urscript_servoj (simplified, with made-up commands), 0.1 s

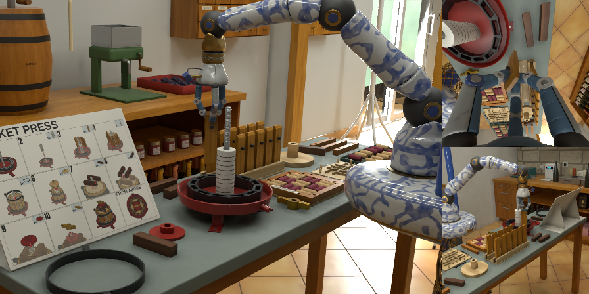R joints -38 42 -26 67 18 75 54, 575 229 228, 0 0 -100, 76 -65 0, 6, tips 0 -20 146, 6 4 145, -6 4 145. Torso joints 519. Base. Camera -416 1544 572, 57 -78 -25, -80 -59 4
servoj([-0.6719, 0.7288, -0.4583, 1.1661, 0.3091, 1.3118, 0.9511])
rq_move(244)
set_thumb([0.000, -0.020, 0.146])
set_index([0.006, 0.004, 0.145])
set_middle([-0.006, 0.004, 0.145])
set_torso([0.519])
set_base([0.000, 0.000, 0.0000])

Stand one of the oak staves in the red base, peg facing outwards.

servoj([-0.7328, 0.7734, -0.5045, 1.0724, 0.3506, 1.3740, 1.2776])
rq_move(255)
set_thumb([0.000, -0.009, 0.140])
set_index([-0.006, -0.003, 0.137])
set_middle([0.006, -0.004, 0.137])
